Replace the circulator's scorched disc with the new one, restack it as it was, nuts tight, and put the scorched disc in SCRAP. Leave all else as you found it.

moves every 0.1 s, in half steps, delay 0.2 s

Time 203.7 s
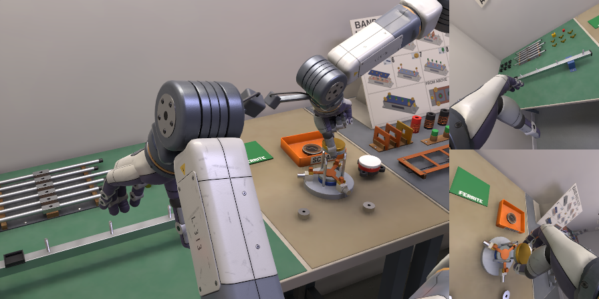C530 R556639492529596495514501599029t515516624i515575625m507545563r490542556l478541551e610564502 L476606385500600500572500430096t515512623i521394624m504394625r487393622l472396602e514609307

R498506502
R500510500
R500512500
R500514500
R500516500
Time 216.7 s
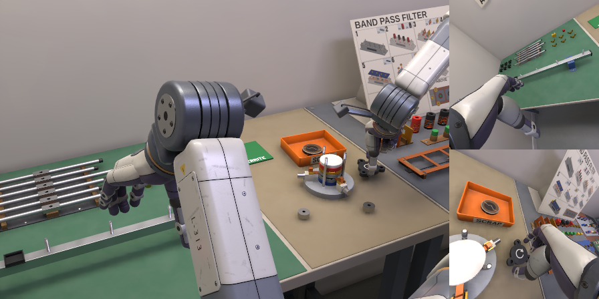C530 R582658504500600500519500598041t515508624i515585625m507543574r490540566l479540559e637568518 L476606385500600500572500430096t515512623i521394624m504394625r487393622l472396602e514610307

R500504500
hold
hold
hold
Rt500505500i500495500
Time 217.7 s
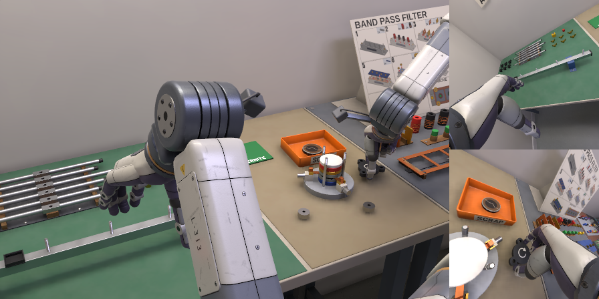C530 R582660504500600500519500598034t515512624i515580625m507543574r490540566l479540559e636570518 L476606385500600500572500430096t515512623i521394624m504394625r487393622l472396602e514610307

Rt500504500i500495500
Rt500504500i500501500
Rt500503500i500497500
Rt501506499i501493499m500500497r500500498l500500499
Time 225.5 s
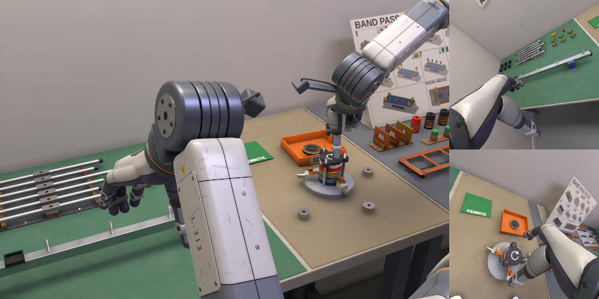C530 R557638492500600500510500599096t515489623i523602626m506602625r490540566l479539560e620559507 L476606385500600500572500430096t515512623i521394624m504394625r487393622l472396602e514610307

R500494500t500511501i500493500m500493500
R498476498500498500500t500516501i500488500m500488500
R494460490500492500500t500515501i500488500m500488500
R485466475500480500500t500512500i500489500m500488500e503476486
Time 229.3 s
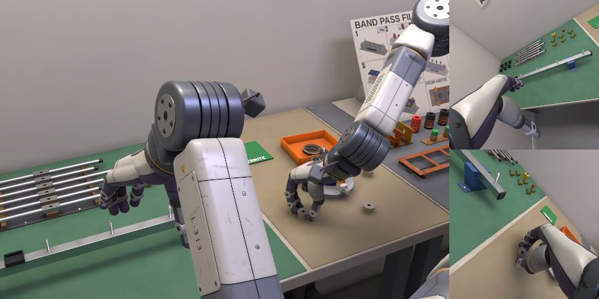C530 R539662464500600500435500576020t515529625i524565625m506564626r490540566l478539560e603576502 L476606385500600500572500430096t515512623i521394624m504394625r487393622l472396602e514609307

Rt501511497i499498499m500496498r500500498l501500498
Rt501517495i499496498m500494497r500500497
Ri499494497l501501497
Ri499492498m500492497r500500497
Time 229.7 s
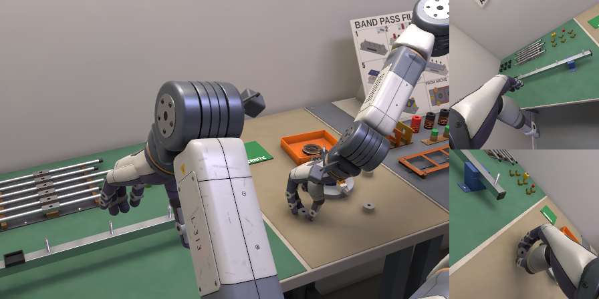C530 R539662464499600500435500576019t515529625i524563626m506563626r490540566l478539560e603576502 L476606385500600500572500430096t515512623i521394624m504394625r487393622l472396602e514609307

Rt501511497i499493498m500493498r500500497l501500497
Rt500509498i499494499m500494498r500500497l500500498
Rr500500497l500500498
R500496500r500500497l500500498
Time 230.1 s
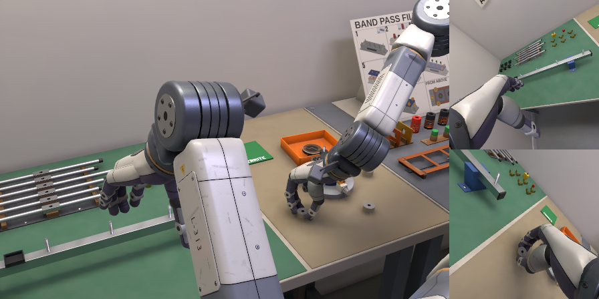C530 R539662464500600500435500576017t515532624i524564625m507563625r490540562l479540556e603576502 L476606385500600500572500430096t515512623i521394624m504394625r487393622l472396602e514609307

R500482500t501511497l500501498
R502464502500498500500
R505440514500490500500r500501498l500501498
R513426529500482498500
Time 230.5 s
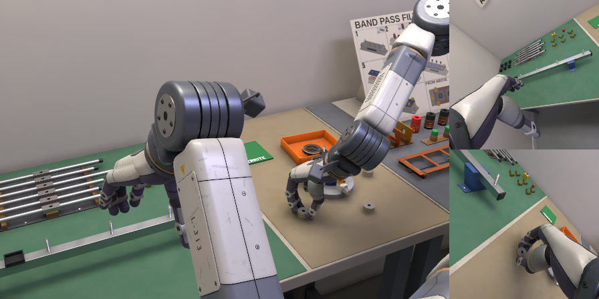C530 R539661464500600500435500576017t515531625i524564625m507563625r491540559l479540553e603575502 L476606385500600500572500430096t515512623i521394624m504394625r487393622l472396602e514609307

R518428545500472500500
R523444555498464500500r499501499l500501499
R525454563498460500500
R527458565500460500500
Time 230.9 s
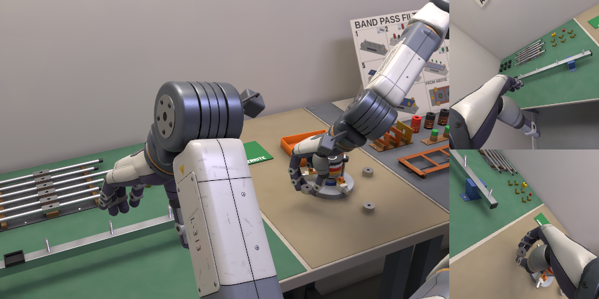C530 R541648469500600500427500568017t515531624i524564625m507563625r491541557l479541552e614568507 L476606384500600500572500430096t515512623i521394624m504394625r487393622l472396602e514610307

R527462563500460500500r500502499
R525462563500460500500t501513496i499494498
R525462563500460500500t501514496i499493498m499493498
R527464563500460500500t501515495m499493497
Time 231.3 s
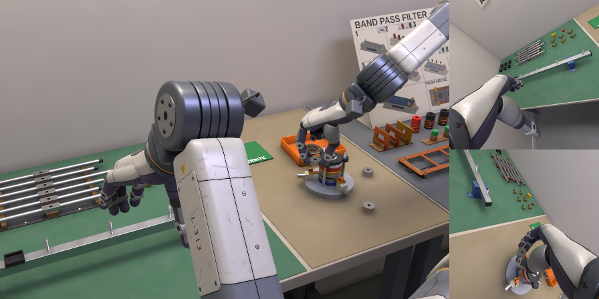C530 R546639481500600500411500545017t515531624i524564625m507563625r490542556l478542551e634566516 L476606385500600500572500430096t515512623i521394624m504394625r487393622l472396602e514610307

R525480559500462498500t501510497i499494498m499495498e569512515
R521500555502466500500t501511497m500495498e553518513
R514524537502476500500t501513497i499493498m500494498
R507538518500488500500t501515496i499492498
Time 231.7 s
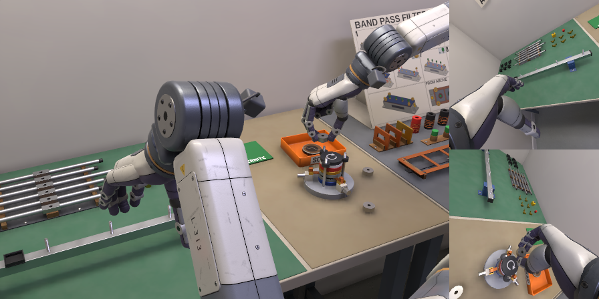C530 R551633494500600499402500520017t516531624i524564625m506562625r490543556l478542551e651567520 L476606385500600500572500430096t515512623i521394624m504394625r487393622l472396602e514610307

R502530504t501513497i499494499m500495498
Rt500510497
Ri499494498m500495498
R502500498
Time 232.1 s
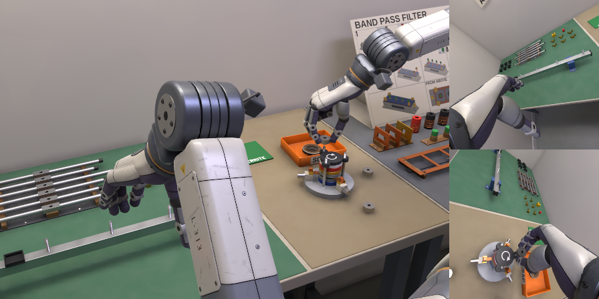C530 R553638499500600500400500509017t516531625i524564626m506562626r490543556l478542551e655572522 L476606385500600500572500430096t515512623i521394624m504394625r487393622l472396602e514610307

hold
R500502502500498500500
R500504502
R502508502
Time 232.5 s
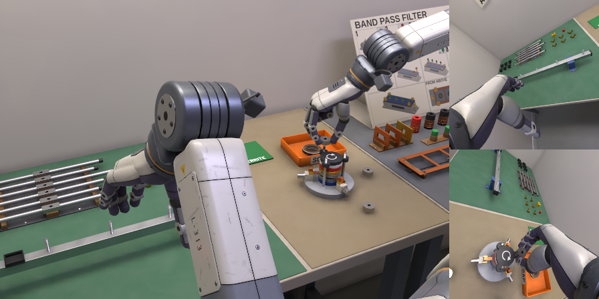C530 R554638499500600500400500509017t515531625i524563625m506562625r490543556l478542551e655572522 L476606385500600500572500430096t515512623i521394624m504394625r487393622l472396602e514610307

R502508502
R500510500
R500510500
R500512500
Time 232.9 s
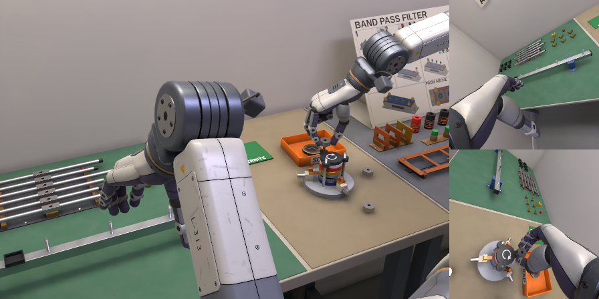C530 R554640499500600500400500508017t515531625i524563625m506562625r490543556l478542551e655573522 L476606385500600500572500430096t515512623i521394624m504394625r487393622l472396602e514610307

R500512500
R500510500
hold
hold
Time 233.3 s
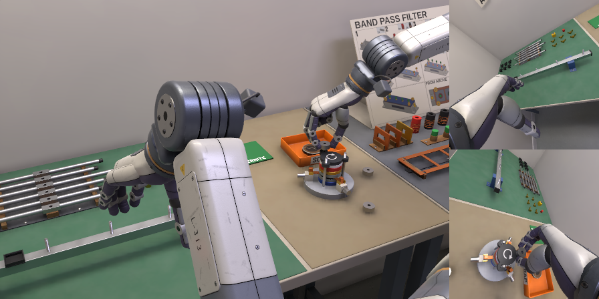C530 R554642499500600500400500508017t515531624i524564625m506562625r490543556l478542551e655574522 L476606385500600500572500430096t515512623i521394624m504394625r487393622l472396602e514610307

R502502500502528500500
R502502498500558500500
R502502498500586500500e456502496
R500502498500604500500t502512497i498493498m500494498
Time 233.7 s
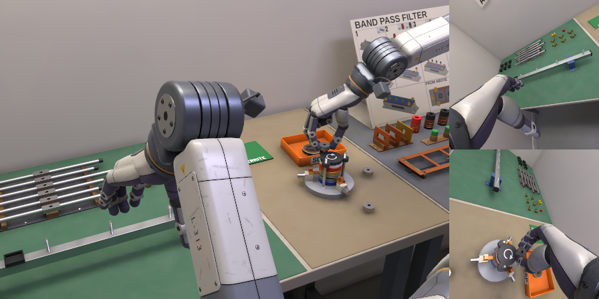C530 R554642499500600500401500514017t515531624i524564625m506562625r490543556l478542551e654573522 L476606385500600500572500430096t515512623i521394624m504394625r487393622l472396602e514610307

R500502498500612500500t502513496i498492498m500493497
R500502498500614498500t502514496
R500502498500614498500e394482461
R498502498502614498500e394480453
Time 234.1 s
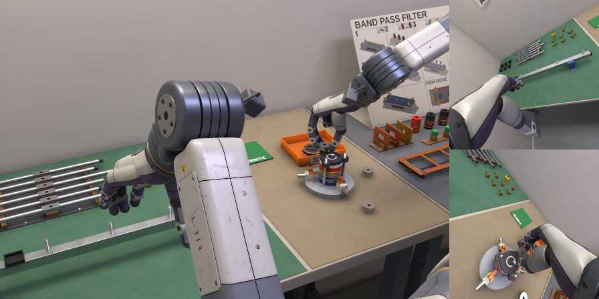C530 R554642499500600499431500572017t515531624i524564625m506562625r490543556l478542551e642572520 L476606385500600500572500430096t515512623i521394624m504394625r487393622l472396602e514610307

R498502498502614498500
R498502498500614498500e414494452
R498502500500614500500e425484446
R498502500500614500500
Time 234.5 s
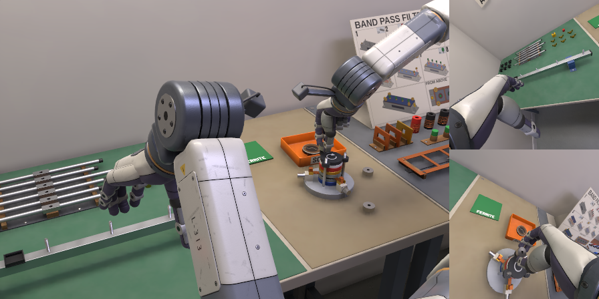C530 R554642498500600500503500600016t515531624i523563625m506562625r490543556l478542551e622570512 L476606384500600500572500430096t515512623i521394624m504394625r487393622l472396602e514609307

R498502500500614500500e447518469
R498502502498612500500
R498502502498612500500
R498502502500614500500
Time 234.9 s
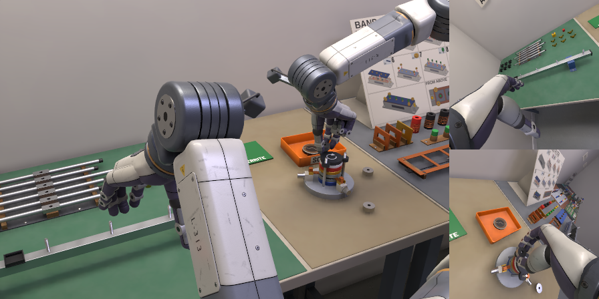C530 R553642498500600500573500568016t515531624i523563625m506562625r490543556l478542551e609570504 L476606384500600500572500430096t515512623i521394624m504394625r487393622l472396602e514609307

R498502502500614500500
R500502502500614500500e507526514
R500502504500612502500
R500502504500612502500
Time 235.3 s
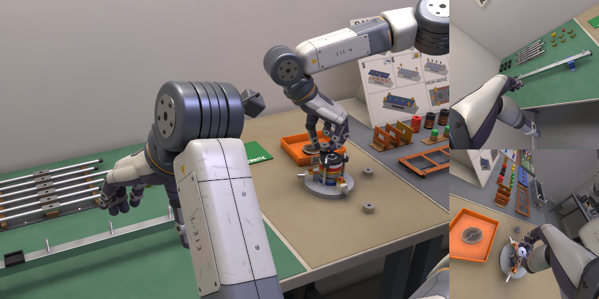C530 R553643498500600500600500496016t515531624i523563625m506562625r490543556l478542551e605577503 L476606385500600500572500430096t515512623i521394624m504394625r487393622l472396602e514610307

R500502504500614502500
R502502504500614500500
R502502504500614500500
R502502502500614502500
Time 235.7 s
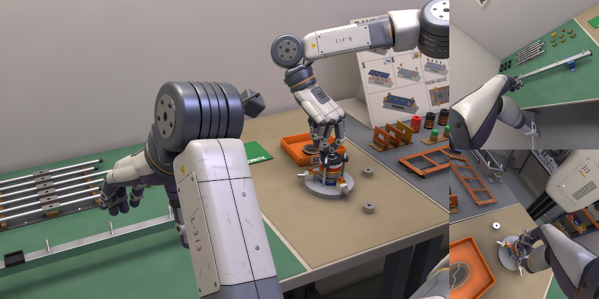C530 R553643499500600500568500427016t515531624i523563625m506562625r490543556l478542551e611580509 L476606384500600500572500430096t515512623i521394624m504394625r487393622l472396602e514610307

R502502502500614502500
R504502502500614502500
R504502502500614502500e601462521
R504502502502612502500
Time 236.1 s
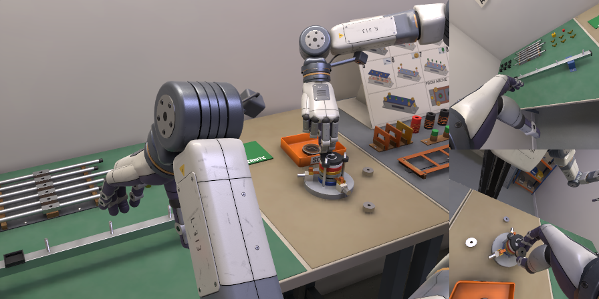C530 R553643499501600500495500400016t515531624i523563625m506562625r490543556l478542551e629578518 L476606385500600500572500430096t515512623i521394624m504394625r487393622l472396602e514610307

R504502500502596502500t503514496
R504502500502578504500
R502502500500546504500
R502502500500518502500
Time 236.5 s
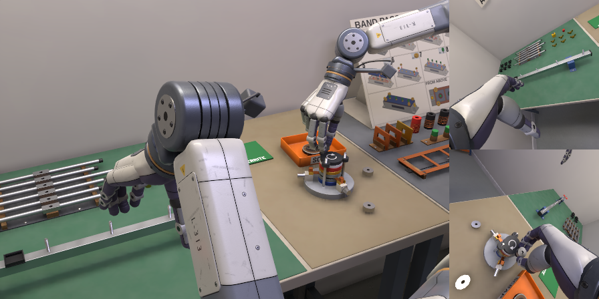C530 R553643499501600500428501430016t514531624i523563625m506562625r490543556l478542551e645569520 L476606384500600500572500430096t515512623i521394624m504394625r487393622l472396602e514610307

hold
hold
hold
R502500500502488500500t502507498i500496499m500497499
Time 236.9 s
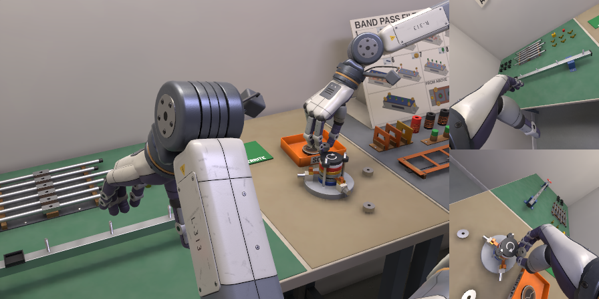C530 R553643499500600499415500447016t515531624i523563625m506562625r490543556l478542551e648565519 L476606385500600500572500430096t515512623i521394624m504394625r487393622l472396602e514610307

R500498498502474500500t501500500i500499500m500499500
R500498498500450500500t500498500i500502500m500502500
R502498498500426500500t499496500i500504500m500504500
R502498498500404500500t499495500i500505500m500506500r500499502l500499501
